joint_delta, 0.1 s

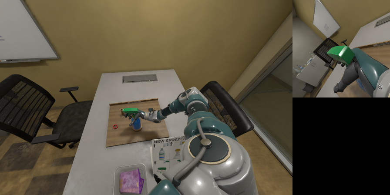R joints 51 53 -113 70 66 52 89, 528 -204 213, 23 96 -18, 97 -23 2, 64, tips 5 -17 119, 21 63 126, 4 60 125, -11 41 100, -22 47 107. Torso joints 902. Base. Head -39 47. Camera 116 -56 872, 53 -43 -73, -63 -78 0

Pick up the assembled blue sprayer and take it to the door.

R502504498508503489504482t500502501i499488497m500499500r501491489l504487493 B500500500
